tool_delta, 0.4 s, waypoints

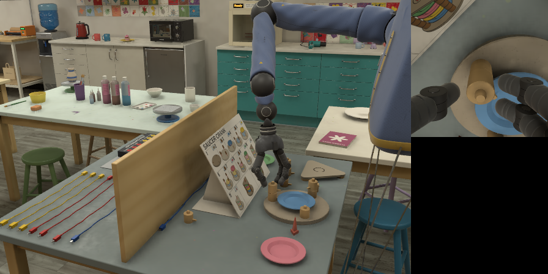R 237 686 1426, 8 98 -19, 93 0 37, 41, tips 0 -33 177, 15 30 178, -15 30 178. Base. Camera 786, -1 34 94, 100 2 0

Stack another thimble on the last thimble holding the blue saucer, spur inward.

R539468354500503531515t500493500i500509500m500509500 B500500500
